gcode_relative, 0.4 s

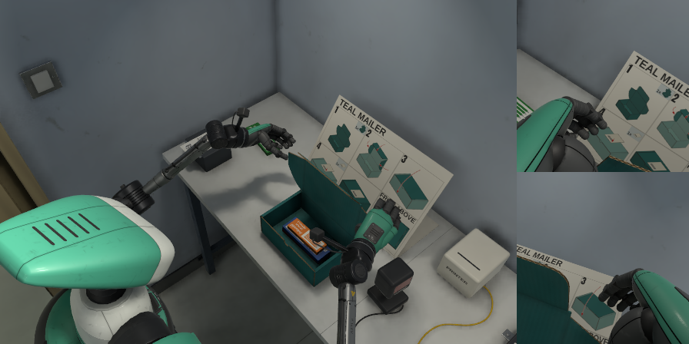R 656 -156 1092, 57 44 -69, 77 0 64, 60, tips 15 9 124, 21 84 126, 4 84 125, -12 85 122, -28 87 110. L 669 185 1055, 44 -75 -49, -81 -57 15, 60, tips 16 -9 124, 21 -84 126, 4 -84 125, -12 -85 122, -28 -87 109. Base. Camera 59 -548 2030, 37 55 -75, 79 -61 -5

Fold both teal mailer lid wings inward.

T1 G91 G1 X6.6 Y-23.6 Z-24.3 A28.1 B25.9 C-8.9 S60.1
T2 G91 G1 X0.0 Y0.0 Z0.0 A0.0 B0.0 C0.0 S60.4
